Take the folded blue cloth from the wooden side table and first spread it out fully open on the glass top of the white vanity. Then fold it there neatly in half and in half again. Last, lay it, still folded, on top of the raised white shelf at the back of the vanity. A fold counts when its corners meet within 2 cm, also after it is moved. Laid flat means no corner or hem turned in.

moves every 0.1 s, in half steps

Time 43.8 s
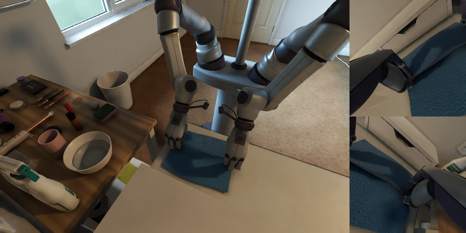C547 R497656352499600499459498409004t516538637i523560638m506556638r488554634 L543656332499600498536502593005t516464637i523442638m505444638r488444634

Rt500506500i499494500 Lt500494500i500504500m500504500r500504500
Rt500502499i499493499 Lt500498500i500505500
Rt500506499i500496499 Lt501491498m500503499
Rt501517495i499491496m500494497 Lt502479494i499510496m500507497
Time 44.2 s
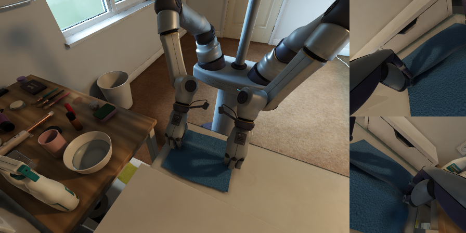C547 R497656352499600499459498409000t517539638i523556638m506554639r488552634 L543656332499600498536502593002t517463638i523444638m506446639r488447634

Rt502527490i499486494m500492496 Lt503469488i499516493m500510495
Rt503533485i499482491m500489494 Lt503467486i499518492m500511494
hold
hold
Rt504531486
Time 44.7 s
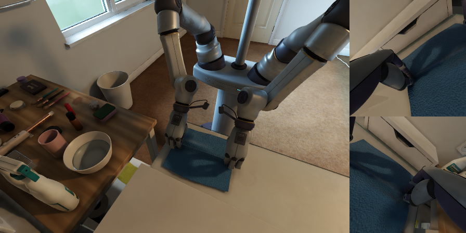C547 R497656352499600499459498409000t516542637i523556638m505554638r488552634 L543656332499600498536502593000t518459636i523445638m506447639r488447634

R502492500500500500500 L500496500i498519492
R502468498498502500500 L500472494500504500500
R502438494496504502500 L499442488498506500500
R501416490496506502500 L497416482496506502500
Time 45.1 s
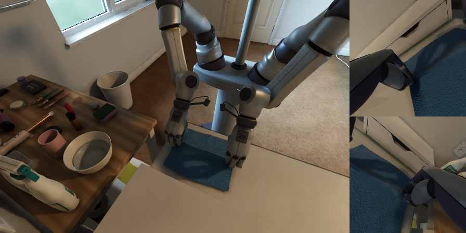C547 R497649351498600497457497410000t516542637i523556638m506554639r488552634 L543650330499600498538503592000t518459637i523445638m505447639r488447634

R497410484498508502500 L493410476496506502500
R491414474498506502500 L490414467496506500500
R486424463498504502500 L482424459
R478434453 L476436451498502502500
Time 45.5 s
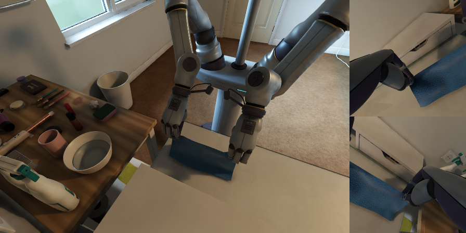C547 R495630345497600495454494412000t516542637i523556638m505554639r488552634 L540631323498600495542505591000t518459637i523445638m505447639r488447634

R476456453498500500500 L476454451498500502500
R480482461 L480476457
R491508484 L489506481
R505530510502500500500 L504530508500500498500
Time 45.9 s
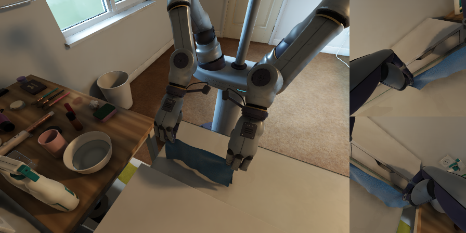C547 R491626338498600495454494412000t516542637i523556638m505554639r488552634 L536626315497600494542506591000t518459637i523445638m506447639r488447634

R516542535 L516542533502500498500
R524538545502500500500 L524540545
R525536551 L527536551502500500500
R527540553502500498500 L527538553
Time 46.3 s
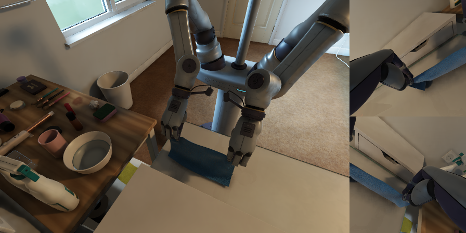C547 R496634347497600496454495411000t516542637i523556638m505553639r488552634 L541635324498600496542505591000t518459637i523445638m505447639r488447634

R527544553504500496500 L525544553504500498500
R527552551 L527554551
R524556549504500498500 L526558549504500498500
R524556547504500498500 L524556547504500498500
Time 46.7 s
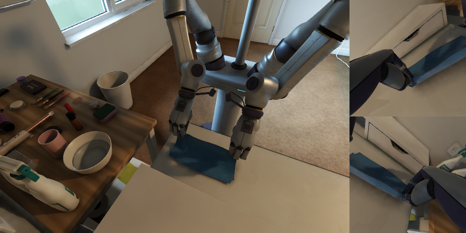C547 R502645358499600498454498411000t516542637i523556638m505553639r488552634 L547645335499600498542502591000t518459637i523445638m505447639r488447634

R520552543504500498500 L520552543504500498500
R516544535 L516542535
R513528523 L513530525502500500500
R507512510 L505512510502500500500
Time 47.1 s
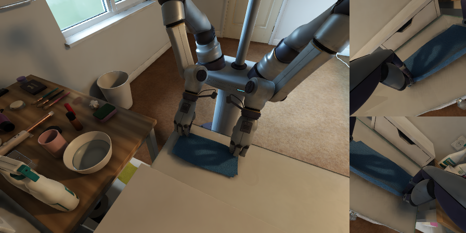C547 R505654366500600500454500411000t517542637i523556638m505553639r488552634 L550655343500600499542501591000t518459637i523445638m506447639r488447634

L502504502
hold
hold
hold
R491478488498500500500 L491478488498500500500
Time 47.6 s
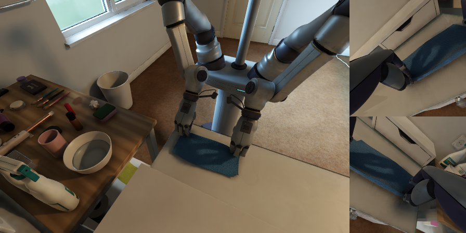C547 R506654366500600500454500411000t517542637i523556638m506553638r488552634 L551655343500600500542500591000t518459637i523445638m505447639r488447634

R481456473496500502500 L481454473494498502500
R474440463494500504500 L474438463494498504500
R468430452492500506500 L470432452492498504500
R467432446486500507500 L467434446486498505500
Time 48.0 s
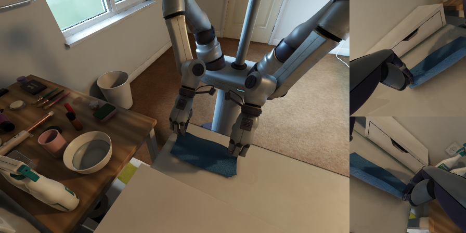C547 R500642358497600496454495412000t517542637i523556638m506553638r488552634 L545643335498600495541505591000t518459637i523445638m506447639r488447634

R467440442479500511500 L465440442480500509500
R467450440477500513500 L467446438475500511500
R467456436475500513500 L467454438473500513500
R465460436473500513500 L467460436473500513500
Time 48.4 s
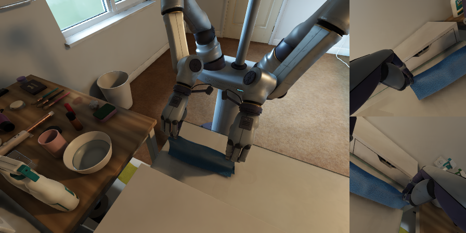C547 R492630344489597479455477414000t517542637i523556638m505553638r488552634 L538631321491597478540524589000t518459637i523445638m506447639r488447634

R467462438475500513500 L469464438475500513500t502470487
R471466444477500513500 L471468444477500511500
R478476457482500509500 L478474457482500509500
R487486475 L487484475490500505500
